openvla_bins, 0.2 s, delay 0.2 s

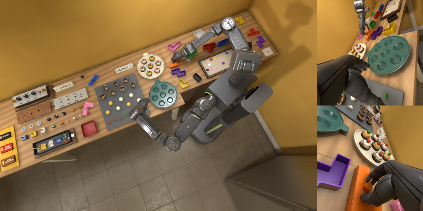R 151 -372 1463, 6 28 96, -100 -4 7, 28, tips 13 20 105, 18 60 105, 3 60 105, -7 27 56, -16 28 53. L -90 11 1256, 5 28 96, -31 92 -25, 81, tips 13 10 103, 18 -89 104, 3 -90 105, -11 -90 102, -24 -88 86. Base. Camera 2175, -5 -28 -96

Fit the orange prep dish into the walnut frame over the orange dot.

128 128 128 130 142 177 89 128 128 128 128 128 128 128 128 128 128 128 128 128 128 128 128 128 128 128 128 128 255 128 128 128 128 128 128 128 128 128 128 128 128 128 128 128 128 128 128
